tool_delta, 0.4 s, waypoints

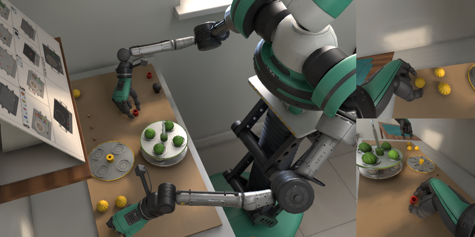R -164 1126 976, 37 91 -19, -44 -1 -90, 17, tips 15 24 124, 16 70 125, 6 43 75, -10 40 66, -21 39 60. L -168 1082 508, -24 91 35, 83 0 56, 28, tips 15 -17 124, 15 -76 126, 7 -44 74, -10 -41 66, -22 -39 59. Base. Camera 1152, 0 77 64, 100 0 0

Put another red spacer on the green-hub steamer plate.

R500500500500500500491t500506500i500493500m500500500r499500500l500500500 L500500500500500501501t499500500i500500500m500500500r500500499l501500499 B500499500
